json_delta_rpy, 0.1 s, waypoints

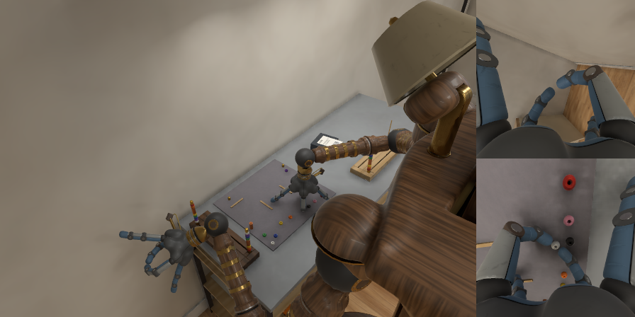R 536 -220 851, 0 0 -100, -59 81 0, 24, tips 0 -22 162, 144 0 160, 0 21 163, -143 0 160. L 646 509 1066, 43 83 -36, 79 -54 -28, 12, tips 0 16 163, 144 0 159, 0 -16 163, -143 0 160. Base. Camera -98 653 2023, 60 -49 -63, -69 -72 -10

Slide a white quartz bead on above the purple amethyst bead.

{"right": {"position": {"x": -0.3, "y": 0.3, "z": -3.0}, "rotation": {"roll": 0.0, "pitch": -0.2, "yaw": 0.5}, "thumb": {"thumb_x": 0.0, "thumb_y": 1.1, "thumb_z": 0.9}, "index": {"index_x": 3.3, "index_y": 0.0, "index_z": -3.2}, "middle": {"middle_x": 0.0, "middle_y": 0.1, "middle_z": 0.0}, "ring": {"ring_x": -3.9, "ring_y": 0.0, "ring_z": -3.9}}, "left": {"position": {"x": -0.3, "y": -0.5, "z": 0.3}, "rotation": {"roll": 0.1, "pitch": 0.0, "yaw": -0.2}, "thumb": {"thumb_x": 0.0, "thumb_y": 0.1, "thumb_z": 0.0}, "index": {"index_x": 1.8, "index_y": 0.0, "index_z": -1.3}, "middle": {"middle_x": 0.0, "middle_y": 0.4, "middle_z": -0.6}, "ring": {"ring_x": -3.8, "ring_y": 0.0, "ring_z": -3.7}}, "base": {"forward": -0.3, "left": -0.3, "turn_left": 0.0}}
